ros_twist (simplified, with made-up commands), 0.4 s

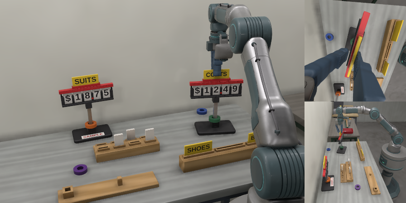R 637 -317 271, -2 1 -100, -88 47 3, 20. Base. Camera -397 604 747, 79 -46 -40, -52 -86 -4

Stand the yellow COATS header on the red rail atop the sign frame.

twist: {linear: {x: -0.010, y: 0.005, z: 0.074}, angular: {x: 0.00, y: -0.01, z: 0.00}}
gripper: {position: 0.020}
cmd_vel: {linear: {x: 0.000, y: 0.000}, angular: {z: 0.000}}
